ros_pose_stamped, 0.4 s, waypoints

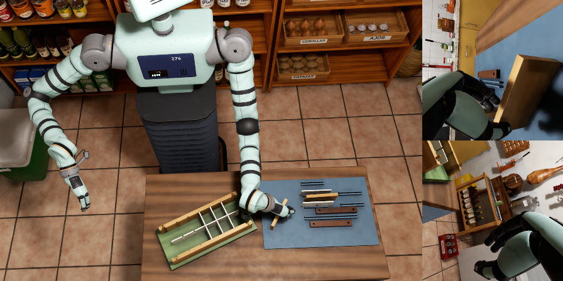R 475 -321 202, 39 -16 -91, 79 56 24, 24, tips 13 21 105, 18 57 105, 3 57 105. L 481 386 69, -44 28 -85, -53 -85 0, 27, tips 12 -19 104, 18 -59 105, 4 -59 105. Base. Camera 910 164 1487, -45 -2 -89, 4 100 -4
right_pose: {position: {x: 0.4750, y: -0.3211, z: 0.2024}, orientation: {x: 0.469, y: 0.857, z: 0.025, w: 0.214}}
right_gripper: {position: 0.0238}
right_thumb: {thumb_x: 0.0125, thumb_y: 0.0209, thumb_z: 0.1046}
right_index: {index_x: 0.0178, index_y: 0.0574, index_z: 0.1050}
right_middle: {middle_x: 0.0035, middle_y: 0.0573, middle_z: 0.1054}
left_pose: {position: {x: 0.4809, y: 0.3858, z: 0.0694}, orientation: {x: -0.925, y: 0.267, z: 0.259, w: 0.076}}
left_gripper: {position: 0.0275}
left_thumb: {thumb_x: 0.0123, thumb_y: -0.0193, thumb_z: 0.1041}
left_index: {index_x: 0.0175, index_y: -0.0593, index_z: 0.1053}
left_middle: {middle_x: 0.0035, middle_y: -0.0594, middle_z: 0.1053}
base: {forward: 0.0000, left: 0.0000, turn_left: 0.000}

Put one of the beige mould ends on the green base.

right_pose: {position: {x: 0.4749, y: -0.3208, z: 0.2026}, orientation: {x: 0.469, y: 0.857, z: 0.024, w: 0.214}}
right_gripper: {position: 0.0239}
right_thumb: {thumb_x: 0.0125, thumb_y: 0.0204, thumb_z: 0.1045}
right_index: {index_x: 0.0178, index_y: 0.0573, index_z: 0.1050}
left_pose: {position: {x: 0.4808, y: 0.3861, z: 0.0554}, orientation: {x: -0.925, y: 0.268, z: 0.258, w: 0.075}}
left_gripper: {position: 0.0276}
left_thumb: {thumb_x: 0.0123, thumb_y: -0.0191, thumb_z: 0.1041}
left_index: {index_x: 0.0175, index_y: -0.0589, index_z: 0.1054}
base: {forward: 0.0000, left: 0.0001, turn_left: 0.000}
